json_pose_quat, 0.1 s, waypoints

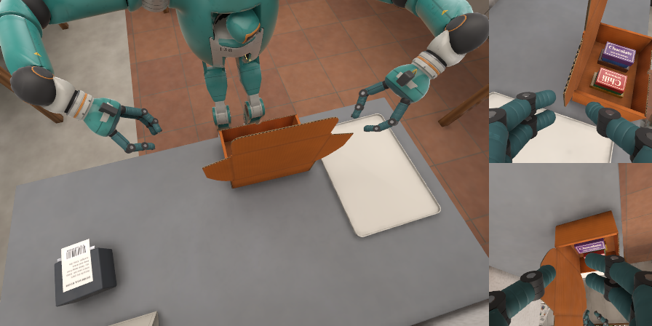R 526 -311 239, 20 63 -75, -95 31 0, 29, tips 0 -24 145, 12 23 146, -12 23 147. L 617 229 259, 21 -63 -75, -95 -32 1, 30, tips 0 24 145, 12 -23 146, -12 -23 147. Base. Camera 873 -139 753, -39 8 -92, 23 97 -1
{"right": {"position": [0.526, -0.311, 0.239], "rotation": [0.288, -0.550, 0.756, 0.209], "gripper": 0.029, "thumb": [0.000, -0.024, 0.145], "index": [0.012, 0.023, 0.146], "middle": [-0.012, 0.023, 0.147]}, "left": {"position": [0.617, 0.229, 0.259], "rotation": [0.209, 0.759, -0.546, 0.286], "gripper": 0.030, "thumb": [0.000, 0.024, 0.145], "index": [0.012, -0.023, 0.146], "middle": [-0.012, -0.023, 0.147]}, "base": [0.000, 0.000, 0.000]}

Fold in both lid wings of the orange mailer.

{"right": {"position": [0.576, -0.268, 0.259], "rotation": [0.287, -0.551, 0.757, 0.205], "gripper": 0.030}, "left": {"position": [0.616, 0.229, 0.260], "rotation": [0.209, 0.759, -0.545, 0.288], "thumb": [0.000, 0.025, 0.146], "index": [0.012, -0.023, 0.147]}}
